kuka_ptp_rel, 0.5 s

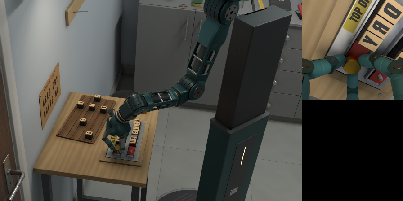R joints -88 10 89 -27 -70 -135, 144 406 36, 0 0 -100, -70 -72 0, 23, tips 0 -21 151, 16 9 151, -17 10 152. Torso joints 805. Base. Camera -946 1174 1239, 62 -53 -58, -61 -79 7

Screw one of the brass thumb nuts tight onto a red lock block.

PTP_REL {A1 -1.94, A2 11.95, A3 -17.66, A4 -8.99, A5 -32.15, A6 52.78}
GRIP(7.6)
SET_thumb({thumb_x 0.0, thumb_y -2.1, thumb_z 0.9})
SET_index({index_x 2.5, index_y 2.2, index_z 1.7})
SET_middle({middle_x -2.7, middle_y 1.7, middle_z 2.0})
